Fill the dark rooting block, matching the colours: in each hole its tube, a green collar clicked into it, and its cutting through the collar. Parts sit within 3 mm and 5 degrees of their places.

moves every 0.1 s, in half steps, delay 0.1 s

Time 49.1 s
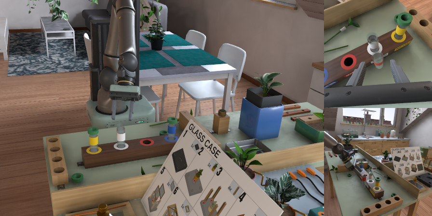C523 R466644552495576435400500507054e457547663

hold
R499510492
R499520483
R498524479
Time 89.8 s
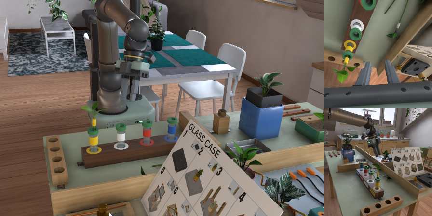C523 R477612519490594468578487439030e445555620

R555520454529526486500
R548542463521520489500
R542572470514512492500
R535590475508508494500
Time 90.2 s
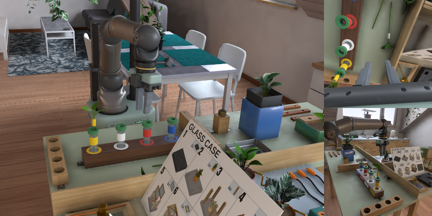C523 R489617508497600492563495422030e453573594

R532598478507508495500
R530600479505506496500
R528600480505506496500
R527594482505506496500
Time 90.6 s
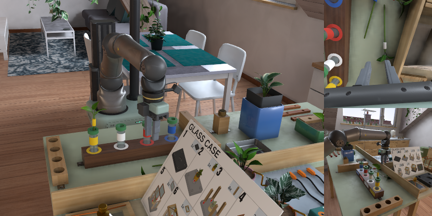C523 R497638503500600498558498418030e457583586

R524584484505504496500
R519566488
R513544490502502499500
R507524497502502499500
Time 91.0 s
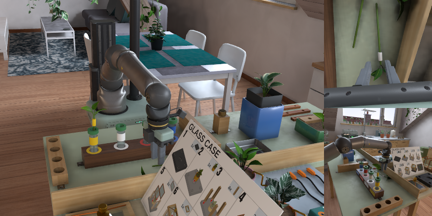C523 R502657500503600501555500417030e461592580

R504510498
hold
hold
hold
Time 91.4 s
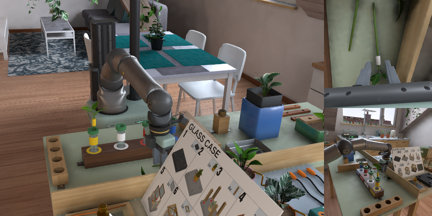C523 R503660499503600502554500416030e462595579

R497518499e491506495
R497540497
R497550497
R497548499
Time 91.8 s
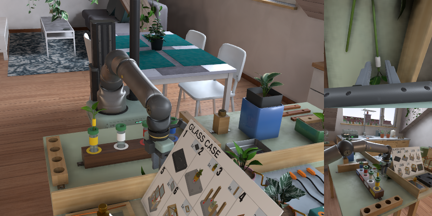C523 R503666499503600502554500416030e460596578

R497540497
R497528499
R498514501
hold
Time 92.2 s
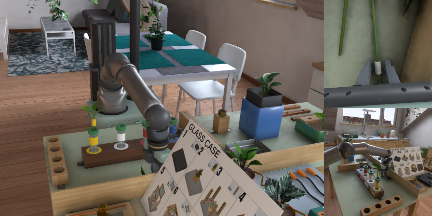C523 R502674499503600502554500416030e460598576

hold
hold
R500500500500502500482
hold
hold
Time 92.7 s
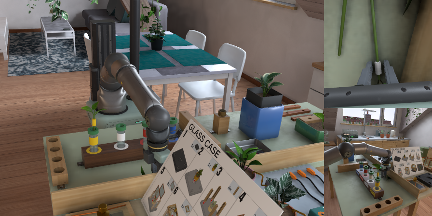C523 R502674498503600502554500416013e460599576

hold
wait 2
R501480502
R499458507498498501500
R494432511494498502500
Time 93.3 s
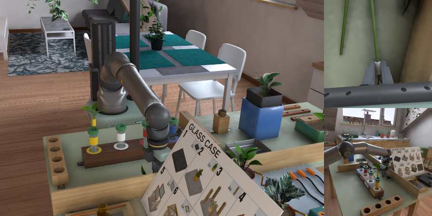C523 R502671499503600502554500416012e460598577

R488414513493498505500
R485402515492496507500
R485400515490494508500e492448533
R483400516489494509500e491450536
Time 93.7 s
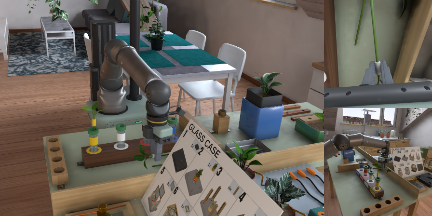C523 R499652502499600496556498417012e459587583

R480400515489496509500e495454536
R481398516491496510500e499460535
R480398515489494511500e499462535
R481400516487494510500
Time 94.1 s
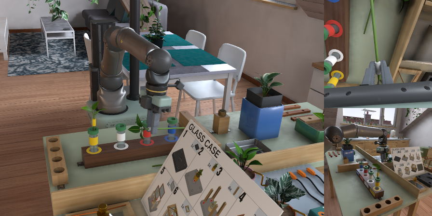C523 R495629505492599488560495420012e458576591

R480402519484492513500
R472412522477490518500
R467428524472488522500
R460452529466484527500
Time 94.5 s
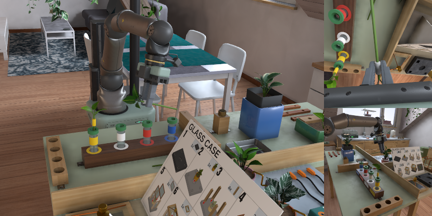C523 R490608510482594472566490425012e457566603

R458476530459482532500
R458486535456480535500
R460490534456480535500
R461490536458480535500
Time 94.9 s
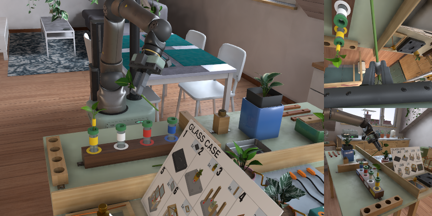C523 R481603517467574441579487440012e453553625

R461490536458482535500
R462490535456482535500
R462490535458480535500
R468492533463482530500
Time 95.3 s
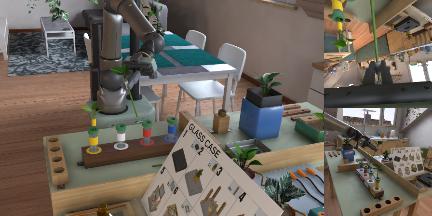C523 R472600524463539416590492456012e449547645

R475498528469486525500
R484506519477490518500
R492508512485494511500
R497506503493498505500
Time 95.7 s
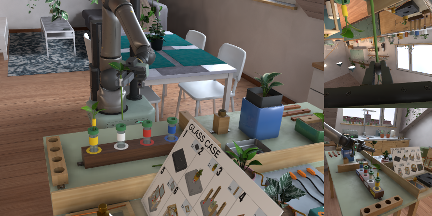C523 R467600530467515407594499467012e447546653

hold
hold
hold
R500512500
R499526498
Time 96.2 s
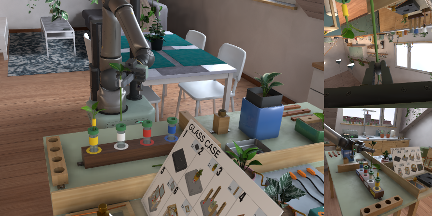C523 R467601530467513406594500467012e447546652

R499530498
R500528500
R500528500
R500532500
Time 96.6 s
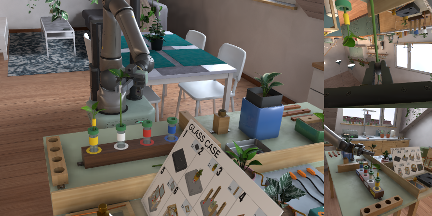C523 R467607530467513406594500467012e448547648

R500544500
R500554500
R500564500
R500568500
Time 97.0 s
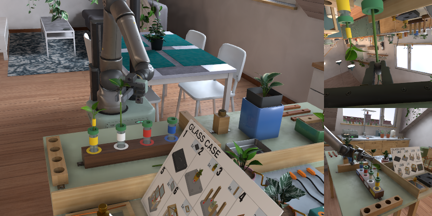C523 R467616530467513406594500467012e450548642

R500564500
R498558501
R500544500e507516458
R500528500
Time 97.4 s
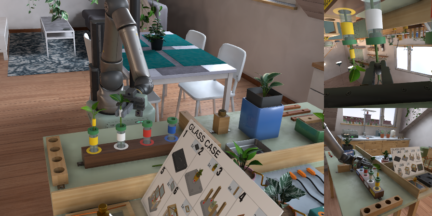C523 R467630530467513406594500467012e454551630

R498512501
hold
hold
hold
R500500500500500500518
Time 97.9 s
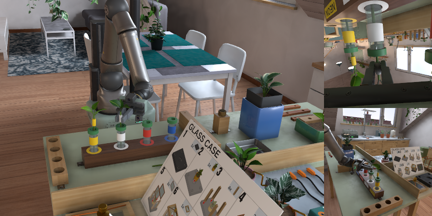C523 R467634530467513406594500467012e454553627

hold
hold
hold
hold
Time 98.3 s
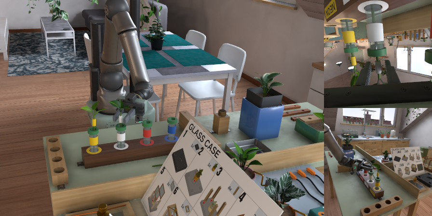C523 R467634530467513406594500467030e454553627

hold
hold
R508498519
R514496540
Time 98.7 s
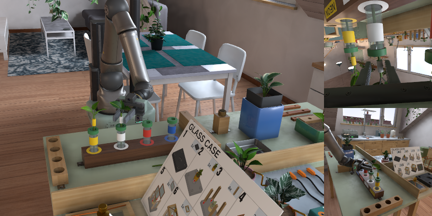C523 R467634531467513406594500467030e454553627

R522492554
R528488553501500502500
R540480535507498501500
R549478510516496498500
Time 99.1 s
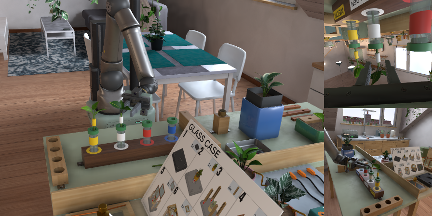C523 R473632542468513406595501468030e455551633

R560490488533492497500
R568504476550488497500
R576510469558486494500
R581510465558484494500
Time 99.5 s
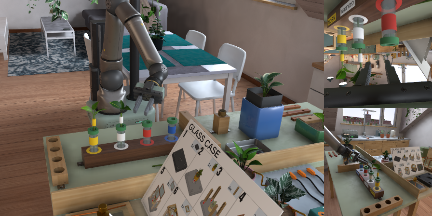C523 R486630539474541413597507475030e453549640

R585512459558484494500
R587510458560484493500
R587512458560482495500
R587510460558482494500e514554382
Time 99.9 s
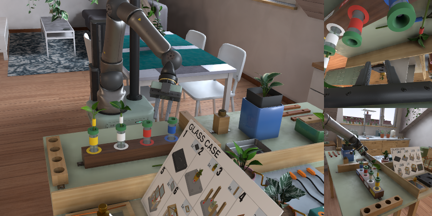C523 R505633530486577438599510490030e455552630

R585508461558484494500
R580508463556484494500
R574516470547486494500
R564530472539490495500
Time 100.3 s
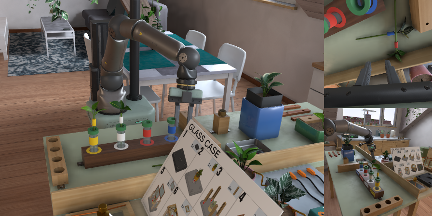C523 R524635521496597475600506506030e461567603

R553558476529492497500
R544584480521494498500
R533584486513496499500
R525576488509498501500
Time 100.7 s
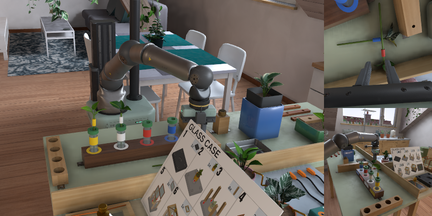C523 R535649517500600496599501512030e473588587

R517554493504498500500
R511534495502498499500
R506514498
hold
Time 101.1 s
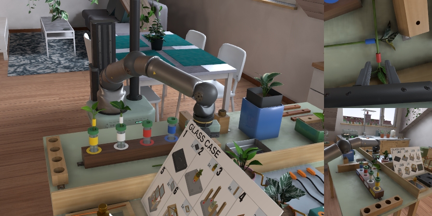C523 R538660515500600500599500514030e478598583

hold
hold
R500520500502500499500
R500542500
R500552500503500501500
